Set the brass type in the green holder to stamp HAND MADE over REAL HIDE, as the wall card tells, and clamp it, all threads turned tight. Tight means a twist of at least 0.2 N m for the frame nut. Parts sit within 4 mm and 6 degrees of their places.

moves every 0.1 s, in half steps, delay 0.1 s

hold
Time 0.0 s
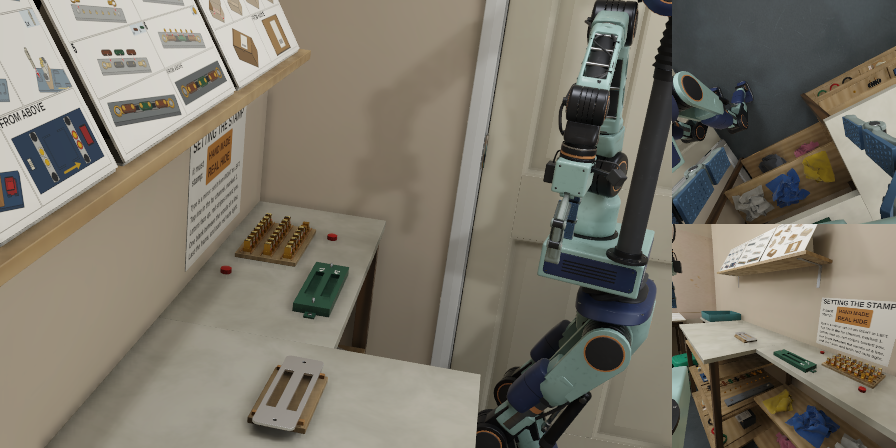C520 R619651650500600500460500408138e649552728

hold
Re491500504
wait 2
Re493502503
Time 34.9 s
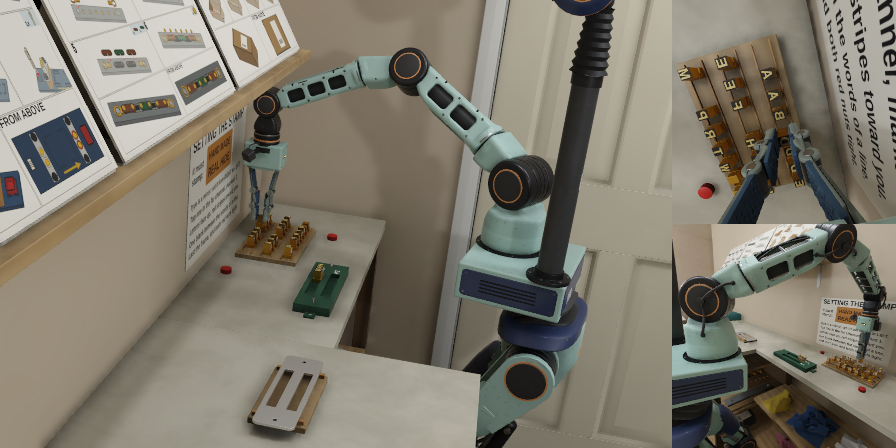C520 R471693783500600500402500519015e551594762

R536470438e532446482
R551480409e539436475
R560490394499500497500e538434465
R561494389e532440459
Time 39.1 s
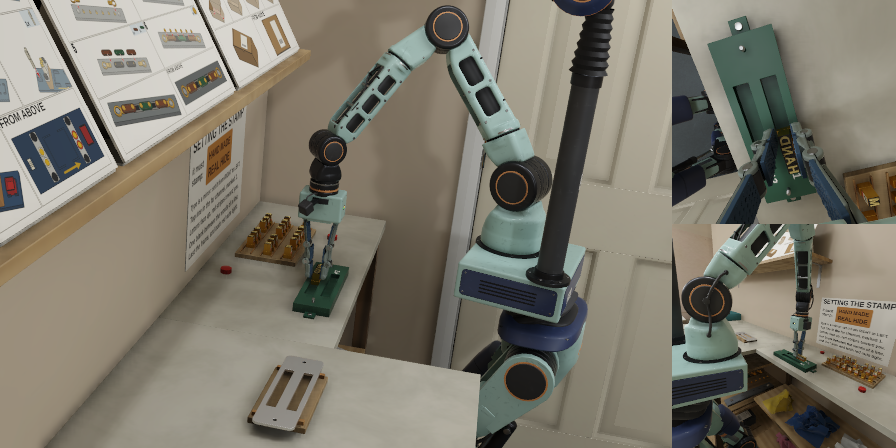C520 R508699717501600499402501519021e564565736

R497452520
R493454545
R489464580
R485476608
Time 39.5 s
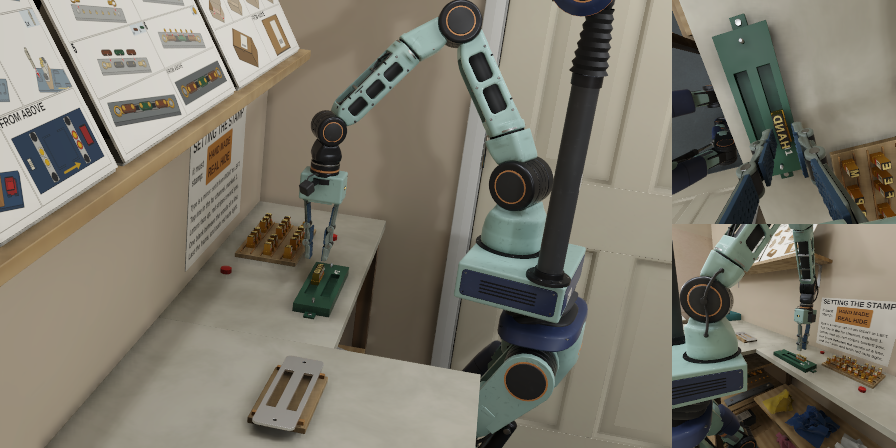C520 R507690724501600500402501519024e570562737

R482490625e513514555
R482498629e506522560
R482500629e503526556
R482500629502500501500e503528553
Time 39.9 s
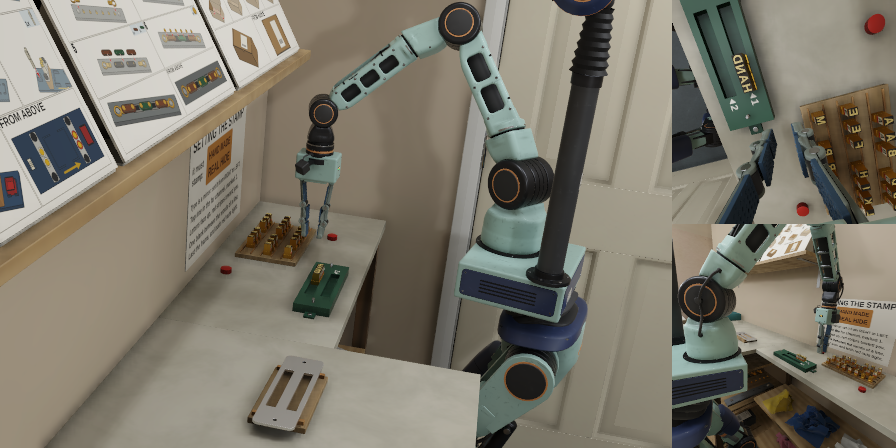C520 R503688751501600499402501519024e573564747

R484502626e499532551
R483504628e496538552
R483512619502500501500e492542551
R486520607
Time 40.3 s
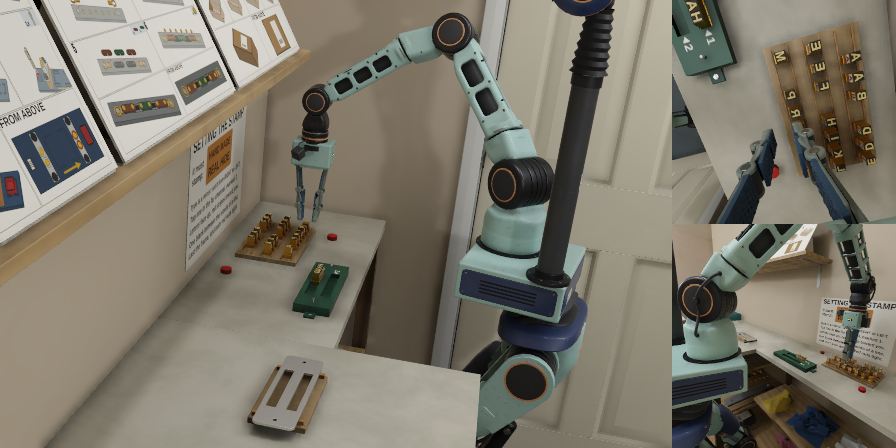C520 R500688779501600499402501519024e573572759

R489530571
R494530536
R497516512
hold
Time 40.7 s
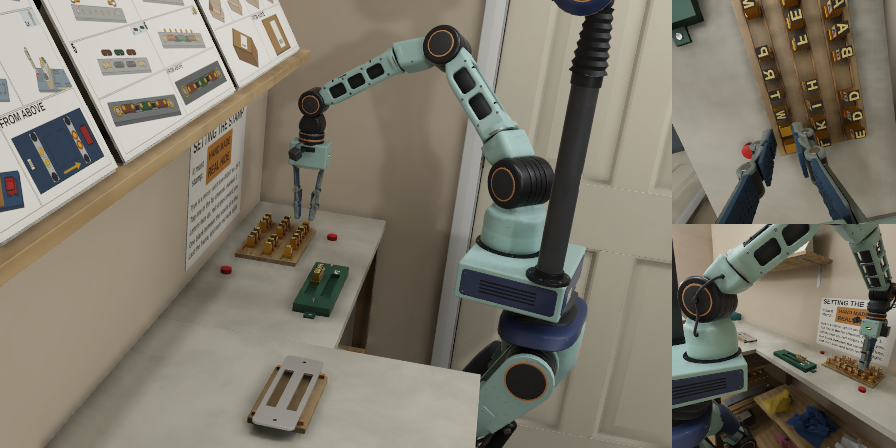C520 R499694792501600499402501519024e570580767

hold
hold
R499512497
R499522497
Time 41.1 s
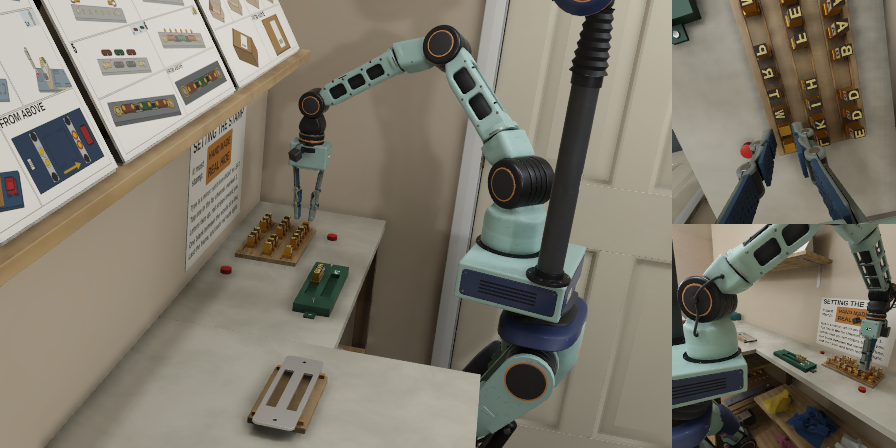C520 R498694792500600500402500519024e570580767

R499524497
R500520500
R500520500
R500520500
